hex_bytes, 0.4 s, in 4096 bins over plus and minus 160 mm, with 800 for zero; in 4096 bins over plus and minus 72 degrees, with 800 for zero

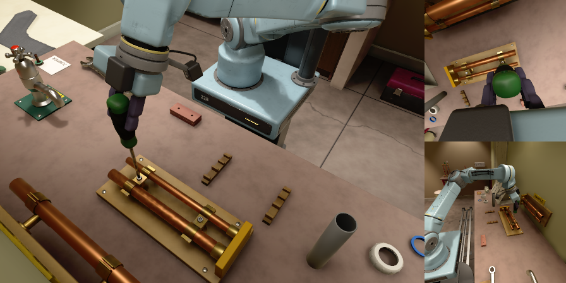R -115 310 314, -29 91 -30, -75 -2 66, 31. Camera 530, 2 75 66, 100 -3 0

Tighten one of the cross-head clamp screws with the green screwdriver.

8247FA80F7867FD90DBC8
